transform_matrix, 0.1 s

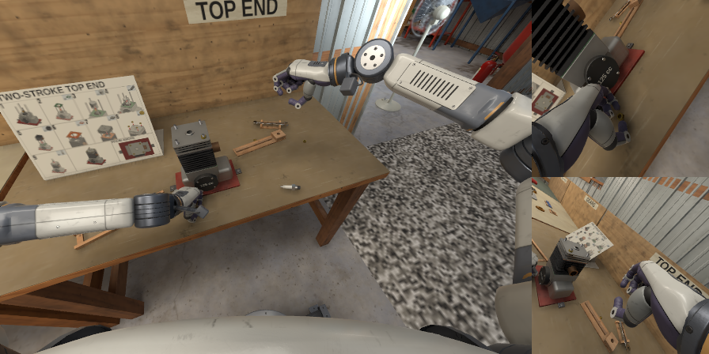R 633 -51 291, 21 45 -87, 37 78 50, 11, tips 18 29 107, 18 65 108, 6 44 74, -10 41 66, -21 39 59. L 450 227 -4, 2 0 -100, -100 10 -2, 13, tips 17 -27 107, 17 -67 108, 6 -43 74, -10 -40 66, -21 -39 59. Base. Head 0 50. Camera 127 0 565, 64 0 -77, 0 -100 0
right matrix: -0.903 0.372 0.214 0.633 0.430 0.784 0.449 -0.051 -0.001 0.497 -0.868 0.291; gripper: 0.011; thumb: 0.018 0.029 0.107; index: 0.018 0.065 0.108; middle: 0.006 0.044 0.074; ring: -0.010 0.041 0.066; little: -0.021 0.039 0.059
left matrix: -0.097 -0.995 0.017 0.450 -0.995 0.097 0.002 0.227 -0.004 -0.017 -1.000 -0.004; gripper: 0.013; thumb: 0.017 -0.027 0.107; index: 0.017 -0.067 0.108; middle: 0.006 -0.043 0.074; ring: -0.010 -0.040 0.066; little: -0.021 -0.039 0.059
base: 0.000 0.000 0.000
head: -0.001 0.879

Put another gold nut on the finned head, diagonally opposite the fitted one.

right matrix: -0.903 0.372 0.214 0.634 0.430 0.784 0.449 -0.051 -0.001 0.497 -0.868 0.291; thumb: 0.017 0.028 0.107; middle: 0.006 0.044 0.075; ring: -0.010 0.041 0.065; little: -0.021 0.040 0.059
left matrix: -0.096 -0.995 0.018 0.450 -0.995 0.096 0.002 0.227 -0.004 -0.018 -1.000 -0.006; gripper: 0.008; thumb: 0.017 -0.032 0.107; index: 0.018 -0.062 0.108; little: -0.021 -0.039 0.060
head: -0.002 0.879
